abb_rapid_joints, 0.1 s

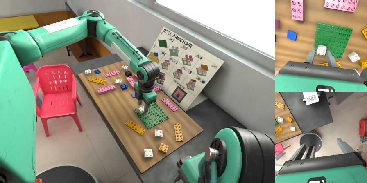R joints 114 69 -90 122 -71 104 -125, 443 -335 268, 0 0 -100, 0 -100 0, 110. L joints 92 31 -101 104 89 -80 83, 558 100 55, 1 1 -100, 18 -98 0, 40. Torso joints 609. Base. Camera 288 -346 642, 34 64 -69, 92 -39 8
T_ROB_R: MoveAbsJ [113.9,69.0,-90.5,121.9,-71.0,103.7,-124.9], vmax, fine, tool0;
T_ROB_R: g_MoveTo 110.0;
T_ROB_L: MoveAbsJ [92.5,31.3,-101.1,103.9,88.8,-80.0,82.8], vmax, fine, tool0;
T_ROB_L: g_MoveTo 40.4;
Set_torso [608.7];
Set_base [0.0,0.0,0.0];

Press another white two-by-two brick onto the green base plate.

T_ROB_R: MoveAbsJ [113.9,69.0,-90.5,122.0,-71.0,103.7,-124.8], vmax, fine, tool0;
T_ROB_L: MoveAbsJ [94.2,35.0,-100.1,107.4,90.1,-81.7,81.4], vmax, fine, tool0;
T_ROB_L: g_MoveTo 47.6;
